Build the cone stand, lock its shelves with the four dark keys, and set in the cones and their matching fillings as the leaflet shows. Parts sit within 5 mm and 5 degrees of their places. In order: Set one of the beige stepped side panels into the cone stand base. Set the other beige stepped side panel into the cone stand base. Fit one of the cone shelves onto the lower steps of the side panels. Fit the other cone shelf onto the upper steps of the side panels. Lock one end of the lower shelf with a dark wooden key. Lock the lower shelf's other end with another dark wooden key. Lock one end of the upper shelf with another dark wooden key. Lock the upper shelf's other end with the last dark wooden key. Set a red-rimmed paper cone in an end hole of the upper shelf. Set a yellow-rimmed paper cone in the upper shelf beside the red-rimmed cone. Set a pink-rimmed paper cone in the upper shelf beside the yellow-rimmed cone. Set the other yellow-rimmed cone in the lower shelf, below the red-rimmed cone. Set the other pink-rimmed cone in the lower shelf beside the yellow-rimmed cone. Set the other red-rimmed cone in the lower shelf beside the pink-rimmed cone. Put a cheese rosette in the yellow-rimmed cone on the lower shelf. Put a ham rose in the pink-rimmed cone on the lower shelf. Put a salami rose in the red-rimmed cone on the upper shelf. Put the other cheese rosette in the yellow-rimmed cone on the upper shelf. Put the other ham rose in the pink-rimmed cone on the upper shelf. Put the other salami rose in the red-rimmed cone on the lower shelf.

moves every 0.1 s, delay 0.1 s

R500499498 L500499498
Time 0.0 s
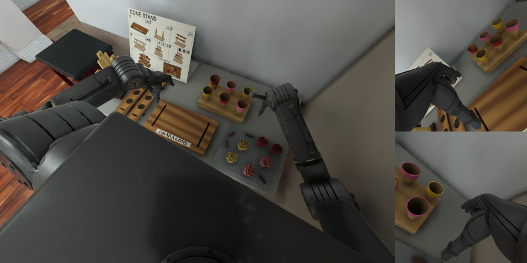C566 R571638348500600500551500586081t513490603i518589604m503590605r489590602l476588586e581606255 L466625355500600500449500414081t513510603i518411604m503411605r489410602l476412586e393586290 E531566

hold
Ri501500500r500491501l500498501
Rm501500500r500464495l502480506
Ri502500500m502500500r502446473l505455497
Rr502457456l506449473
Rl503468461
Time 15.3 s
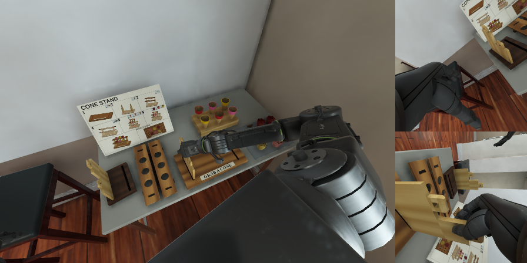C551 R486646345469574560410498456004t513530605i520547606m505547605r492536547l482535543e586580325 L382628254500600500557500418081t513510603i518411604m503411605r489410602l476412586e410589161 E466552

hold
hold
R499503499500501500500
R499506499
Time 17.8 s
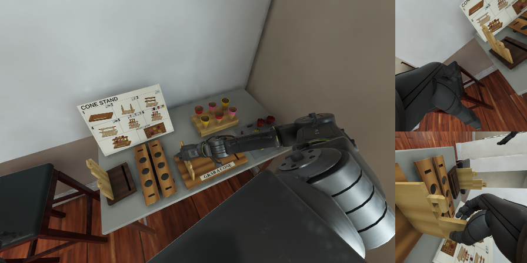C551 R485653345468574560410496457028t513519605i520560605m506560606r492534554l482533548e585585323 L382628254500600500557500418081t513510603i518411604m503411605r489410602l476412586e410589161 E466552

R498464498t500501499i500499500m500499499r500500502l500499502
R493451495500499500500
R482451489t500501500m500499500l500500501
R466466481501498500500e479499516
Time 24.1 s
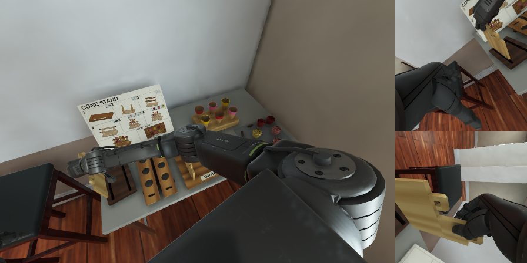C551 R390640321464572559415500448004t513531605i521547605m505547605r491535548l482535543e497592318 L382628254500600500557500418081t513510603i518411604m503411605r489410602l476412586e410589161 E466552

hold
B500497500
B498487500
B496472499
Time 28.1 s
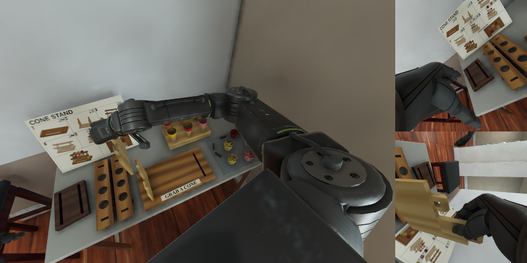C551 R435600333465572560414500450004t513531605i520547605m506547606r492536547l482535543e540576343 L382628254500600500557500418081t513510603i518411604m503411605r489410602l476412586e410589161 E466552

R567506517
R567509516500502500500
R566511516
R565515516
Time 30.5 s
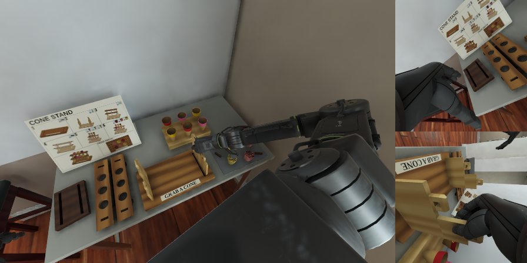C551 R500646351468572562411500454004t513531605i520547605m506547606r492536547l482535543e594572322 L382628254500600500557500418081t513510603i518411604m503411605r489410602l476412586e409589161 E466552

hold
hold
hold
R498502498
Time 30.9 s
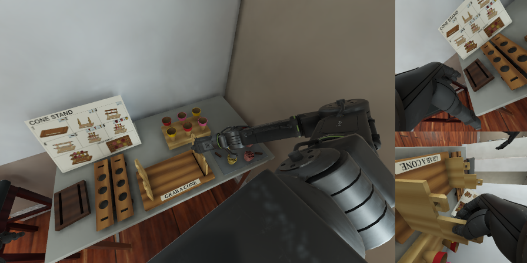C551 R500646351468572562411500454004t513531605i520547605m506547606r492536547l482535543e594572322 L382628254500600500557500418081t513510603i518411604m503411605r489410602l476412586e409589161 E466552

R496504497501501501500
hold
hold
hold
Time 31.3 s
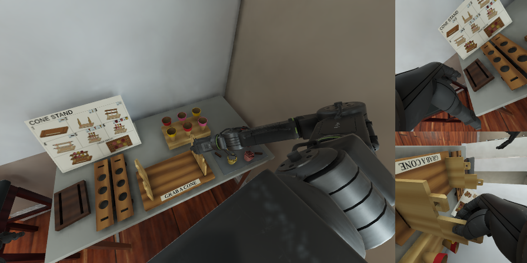C551 R499647350468571562411500455004t513531605i520547605m506547606r492536547l482535543e594574321 L382628254500600500557500418081t513510603i518411604m503411605r489410602l476412586e410589161 E466552

hold
R501500498
R501502498
R501505498t501517493m499492496
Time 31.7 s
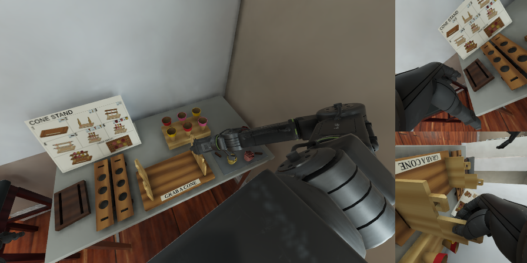C551 R499648350468571563411500455004t513531605i520547605m506547606r492536547l482535543e594575321 L382628254500600500557500418081t513510603i518411604m503411605r489410602l476412586e409589161 E466552

R501508499
R501507499
hold
hold
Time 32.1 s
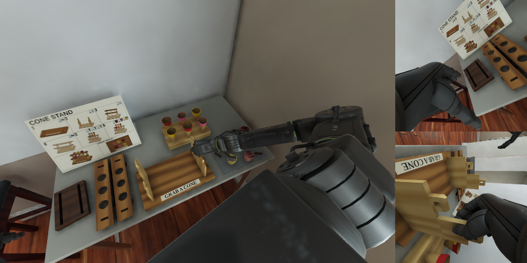C551 R499650350468571563411500455004t513531605i520547605m506547606r492536547l482535543e593576321 L382628254500600500557500418081t513510603i518411604m503411605r489410602l476412586e409589161 E466552

hold
R502502500499500501500
R504505501499500502500
R504508501499500502500
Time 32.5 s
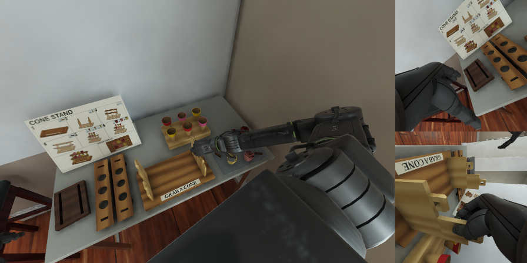C551 R499651350467571562411498455004t513531605i520547605m506547606r492536547l482535543e593577320 L382628254500600500557500418081t513510603i518411604m503411605r489410602l476412586e410589161 E466552

R503509500t501513496i499495498m499494497
Rt500504499i499498499m500498499
R501503500499500500500t500499500i500501500m500501500
R500500499t500499500i500501500m500501500
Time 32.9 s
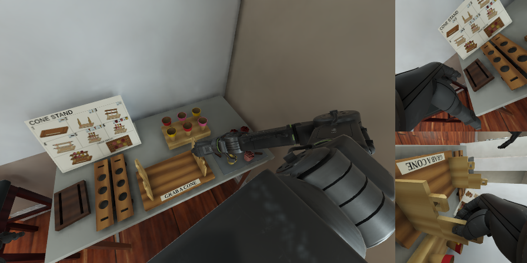C551 R500654351467572561411497455007t513529605i520549605m506549606r492536547l482535543e593579319 L382628254500600500557500418081t513510603i518411604m503411605r489410602l476412586e409589161 E466552

Rt500499500i500502500m500502500
Rt500498500i500502500m500502500
Rt500495500i500506500m500506500r500499501l500500501
Rt500491499i500510500m500510499l501498502
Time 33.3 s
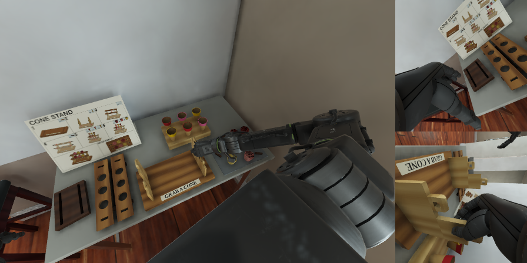C551 R500653351467572561411497455012t513527605i520551605m506551606r492536547l482535543e593579320 L382628254500600500557500418081t513510603i518411604m503411605r489410602l476412586e409589161 E466552

Ri500508500r500498505l500498504
R501498499r500499504l500499503
R501490499t500498500
R500478499t500498500i500502500m500501500r500500502l500500501
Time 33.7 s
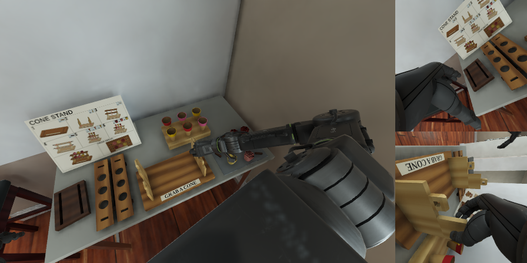C551 R500653351467572561411497455027t513519604i520559605m506560605r492534551l482533546e593578320 L382628254500600500557500418081t513510603i518411604m503411605r489410602l476412586e409589161 E466552

R500466499t500493500i500507500m500507500l500500501
R500459499t500488500i500512500m500512500r500500502
R501454499t500484500i500516500m499516500l501500501
R501454499t500482500i500517500m499517500r500500502l501500501
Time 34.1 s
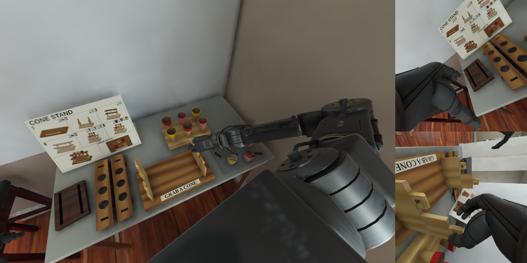C551 R500640351467572561411497455050t512508604i520571605m506571605r492534553l482533548e595568322 L382628254500600500557500418081t513510603i518411604m503411605r489410602l476412586e409589161 E466552

R501466499i500513500m500512500l500500501
Rt500492500m500507500r500500502l500500501
Rl500500501
Rl500500501
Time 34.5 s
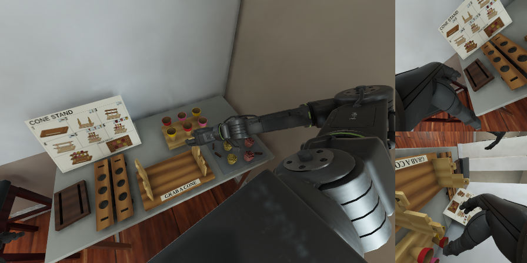C551 R500631351467572561411497455076t512495604i520584605m505583605r492534555l482533549e597562322 L382628254500600500557500418081t513510603i518411604m503411605r489410602l476412586e409589161 E466552

hold
hold
Rl501500501
B500501500
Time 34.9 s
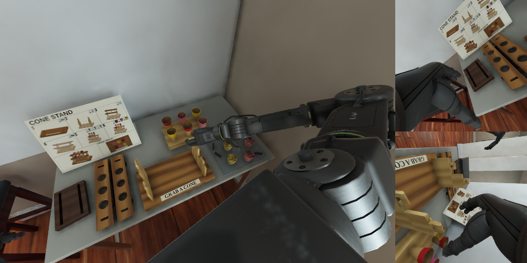C551 R500632351467572561411497455077t512495604i520584605m505584605r492534556l482533550e597562322 L382628254500600500557500418081t513510603i518411604m503411605r489410602l476412586e409589161 E466552

B502507500
B505517500
B508529500
B510539499
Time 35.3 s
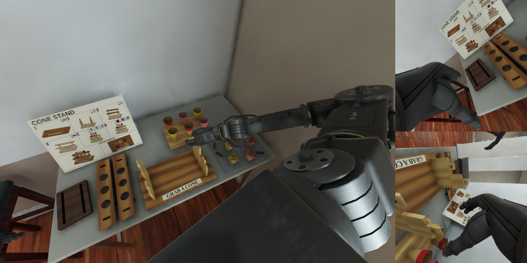C552 R498632350466572561411497455077t512495604i520584605m505584605r492534556l482533550e596562322 L381627253500600500557500418081t513510603i518411604m503411605r489410602l476412586e409589161 E465552

B513547499
B515554499
B516560500
B517563499
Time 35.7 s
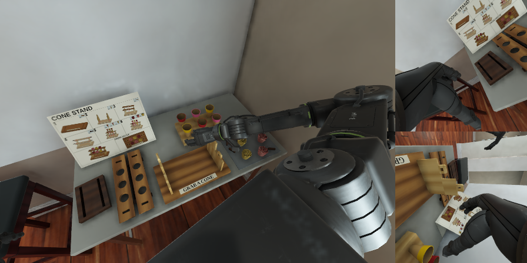C551 R499632351467572561411497455077t512495604i520584605m505584605r492534556l482533550e600562323 L382628254500600500557500418081t513510603i518411604m503411605r489410602l476412586e412589162 E466552

B518564499
B518563499
B517561499
B515556499
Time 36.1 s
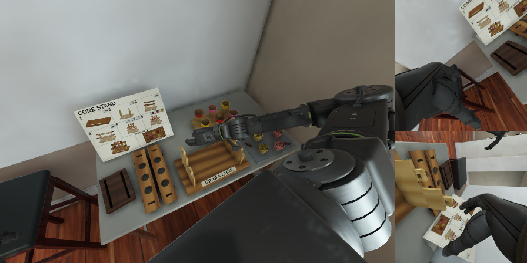C551 R500632351467572561411497455077t512495604i520584605m505584605r492534556l482533550e597562322 L382628254500600500557500418081t513510603i518411604m503411605r489410602l476412586e410589161 E466552

B513549499
B511541500
B509532500
B506522500
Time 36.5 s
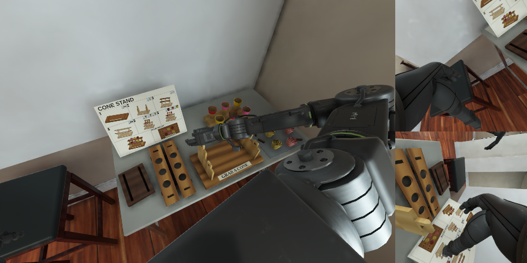C551 R500631351467572561411498455077t512495604i520584605m505584605r492534556l482533550e598562322 L383628254500600500557500418081t513510603i518411604m503411605r489410602l476412586e411589162 E466552

B503511500
hold
hold
hold
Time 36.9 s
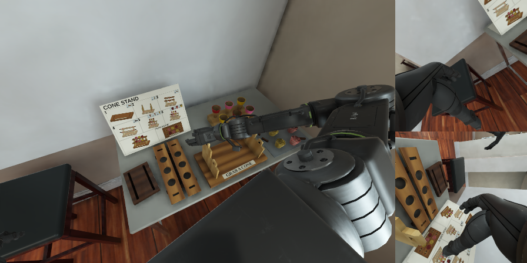C551 R500631351467572561411497455077t512495604i520584605m505584605r492534556l482533550e597562322 L382628254500600500557500418081t513510603i518411604m503411605r489410602l476412586e410589161 E466552

hold
hold
R487508496496500498500
R477517494491500495500
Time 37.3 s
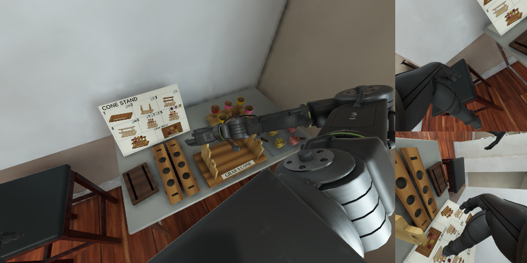C551 R498633350468574559411497455077t512495604i520584605m505584605r492534556l482533550e596563323 L382628254500600500557500418081t513510603i518411604m503411605r489410602l476412586e410589161 E466552

R466527492486501492500
R460532490483501490500
R456535489481501490500
R453536488481500490500
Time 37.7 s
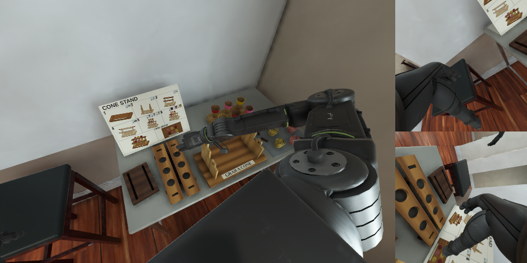C551 R484645347477587543410498456077t512495604i520584605m505584605r492534556l482533550e582572331 L382628254500600500557500418081t513510603i518411604m503411605r489410602l476412586e409589161 E466552

R453536488481500490500
R454537489481500490500
R457540490481501490500
R460542491481501490500
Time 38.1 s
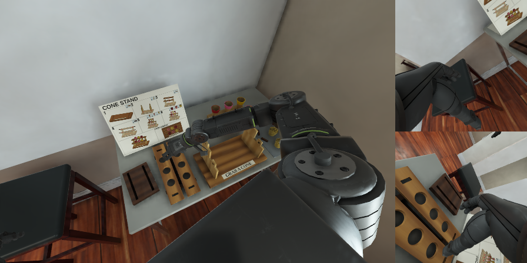C551 R469659343489597522410499457077t512495604i520584605m505584605r492534556l482533550e561580339 L382628254500600500557500418081t513510603i518411604m503411605r489410602l476412586e410589161 E466552

R465544492481501490500
R470544493483501491500
R479542494487501494500
R487536496491501496500
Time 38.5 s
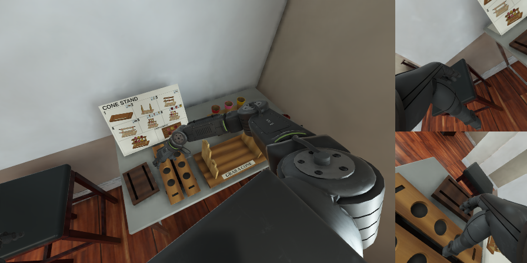C551 R459674340499600503410500457077t512495604i520584605m505584605r492534556l482533550e542590336 L382628254500600500557500418081t513510603i518411604m503411605r489410602l476412586e410589160 E466552

R495524498
R499512499
hold
hold
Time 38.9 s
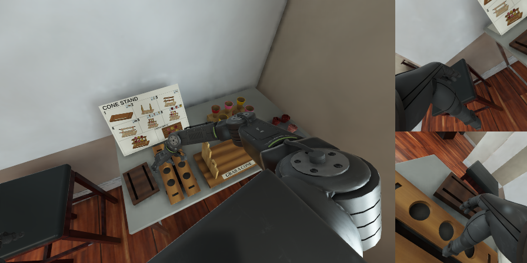C551 R458679340500600500409500458077t512495604i520584605m505584605r492534556l482533550e537595333 L382628254500600500557500418081t513510603i518411604m503411605r489410602l476412586e410589161 E466552

hold
hold
hold
R502499500
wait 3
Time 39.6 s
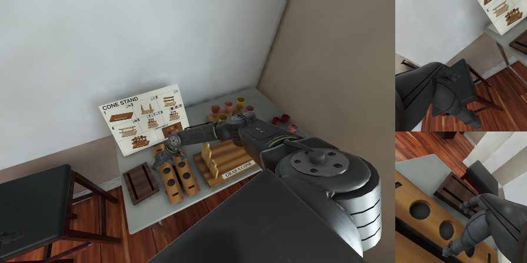C551 R458679340500600500409500458077t512495604i520584605m505584605r492534556l482533550e538595333 L382628254500600500557500418081t513510603i518411604m503411605r489410602l476412586e410589161 E466552

R501511500
R502521501
R501526500499500500500
R501521500t500503500i500497500m500497500
R501513499t500505500i500495500m500495500
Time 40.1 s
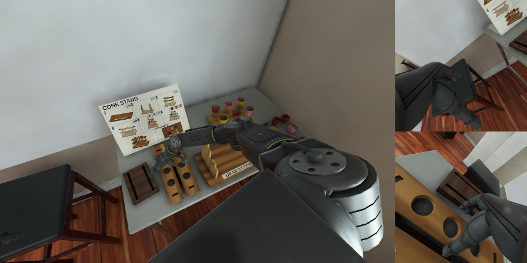C551 R458686340500600499409500458075t512495605i520583605m505583605r492534556l482533550e534600329 L382628254500600500557500418081t513510603i518411604m503411605r489410602l476412586e410589161 E466552

Rm500495500
R502501500501500501500t500504500i500496500m500495500
Rt500505500i500495500m500495500
Rt500501500m500499500
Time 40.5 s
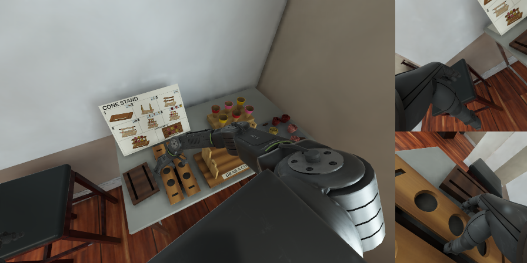C551 R459688340500600500409500458066t513499604i520578605m505578605r492534556l482533550e534601329 L382628254500600500557500418081t513510603i518411604m503411605r489410602l476412586e410589161 E466552

Rt500504500i500499500m500498500
Rt500512501i499497501m500495500r500500498l500500498
R501498500t501520500i499493500m500492499
R501495499t501520500i499491500m500491499r500500497
R501490499i499490500m500490499l501500498
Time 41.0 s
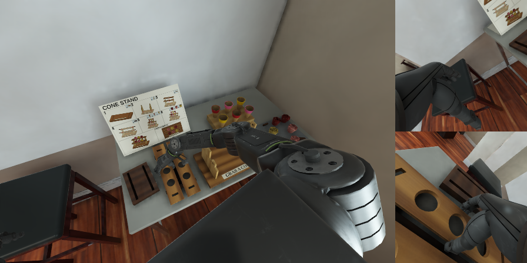C551 R459688340500600500409500458063t513501605i520577605m505577605r492534554l482533548e534601329 L382628254500600500557500418081t513510603i518411604m503411605r489410602l476412586e410589161 E466552

R501481500t501519499m500490499r500500498e507486512
R501474500r500500498l501500498
R501478499r500500498l500500498
hold
